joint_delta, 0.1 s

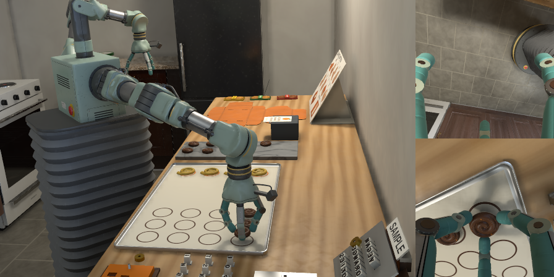R joints 62 99 -98 39 -84 86 -83, 100 -839 34, 0 0 -100, -99 14 0, 40, tips 0 -29 146, 24 13 146, -24 14 146. L joints -24 133 12 95 -75 85 -102, 441 440 247, 0 0 -100, 0 -100 0, 142, tips 0 82 147, 71 -41 147, -71 -41 147. Torso joints 367. Base. Camera -541 -1781 651, 49 82 -31, 85 -53 -7

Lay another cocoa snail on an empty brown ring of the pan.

R502499492499507495500485t500502499i497498498m503498499 B500500500
